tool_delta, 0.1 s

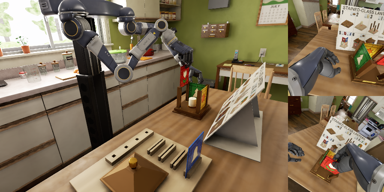R 219 188 847, 16 98 11, 82 -7 -57, 0, tips 14 38 123, 21 51 125, 2 50 124, -10 40 61, -19 35 59. L 314 341 974, -19 73 -65, -96 -1 28, 16, tips 15 -31 124, 21 -62 126, 4 -62 125, -12 -63 122, -28 -65 109. Base. Camera 439, -2 39 92, 100 5 0

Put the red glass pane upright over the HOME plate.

R499499506500500500501t504524489i499486494m503490494r500500500l501500500 L500500500500500500499t500500500i500500500m500500500r500500500 B500500500
